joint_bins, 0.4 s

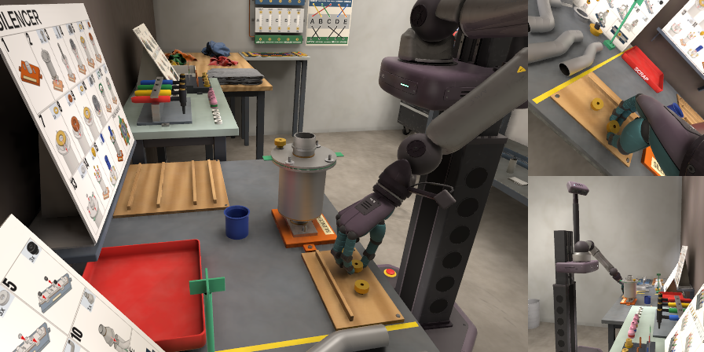R joints -104 87 -45 107 -27 -16 116, 332 351 17, 0 0 -100, 97 22 0, 18, tips 15 32 124, 24 66 125, 6 64 125, -10 40 61, -21 40 55. Torso joints 782. Base. Camera 601 894 469, -14 -90 -42, -99 14 2

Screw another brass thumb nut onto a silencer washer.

128 127 128 129 127 128 128 9 128 128 128 128 128 128 128 128 128 128 129 126 128 128 126 128 128 128 128
